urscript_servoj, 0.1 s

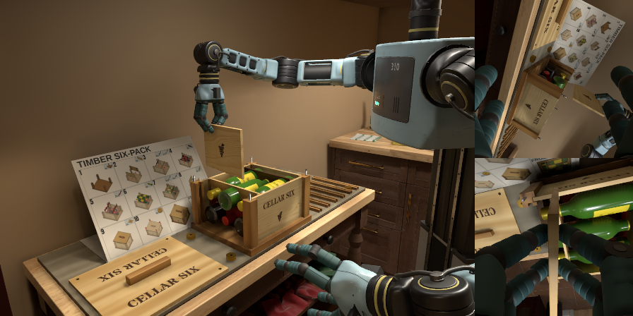R joints 86 37 -71 75 -95 102 4, 566 -213 334, 1 6 -100, -84 -54 -4, 1, tips 19 -8 130, 19 9 131, -19 9 130, -19 -9 130. L joints -34 34 27 103 -65 64 -65, 391 331 165, 61 -73 -31, 48 3 87, 100, tips 19 58 131, 19 -58 131, -19 -58 131, -19 58 131. Torso joints 860. Base. Camera 507 841 533, -2 -96 -27, -100 3 -3
servoj([1.5028, 0.6422, -1.2454, 1.3013, -1.6615, 1.7805, 0.0751]) # right
rq_move(253) # right
set_thumb([0.019, -0.008, 0.130]) # right
set_index([0.019, 0.009, 0.131]) # right
set_middle([-0.019, 0.009, 0.130]) # right
set_ring([-0.019, -0.009, 0.130]) # right
servoj([-0.5874, 0.5880, 0.4788, 1.8016, -1.1363, 1.1137, -1.1429]) # left
rq_move(28) # left
set_thumb([0.019, 0.058, 0.131]) # left
set_index([0.019, -0.058, 0.131]) # left
set_middle([-0.019, -0.058, 0.131]) # left
set_ring([-0.019, 0.058, 0.131]) # left
set_torso([0.860])
set_base([0.000, 0.000, 0.0000])

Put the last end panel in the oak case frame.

servoj([1.5477, 0.4383, -1.2919, 1.1430, -1.7005, 1.7955, -0.0553]) # right
rq_move(255) # right
set_thumb([0.019, 0.017, 0.115]) # right
set_index([0.019, -0.027, 0.104]) # right
set_middle([-0.019, -0.026, 0.105]) # right
set_ring([-0.019, 0.027, 0.104]) # right
servoj([-0.5887, 0.5879, 0.4797, 1.8030, -1.1359, 1.1144, -1.1429]) # left
rq_move(27) # left
set_base([0.000, 0.000, -0.0004])
